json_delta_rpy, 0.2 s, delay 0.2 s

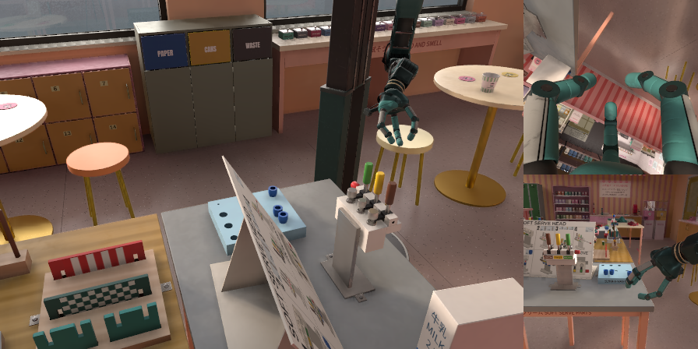R 220 -302 181, 50 -47 -72, 60 79 -10, 44, tips 0 -30 152, 26 15 153, -26 15 153. Base. Camera 571 -1485 750, -51 69 -52, 80 60 0

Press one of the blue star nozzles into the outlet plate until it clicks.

{"base": {"forward": 37.1, "left": -2.3, "turn_left": -7.5}}
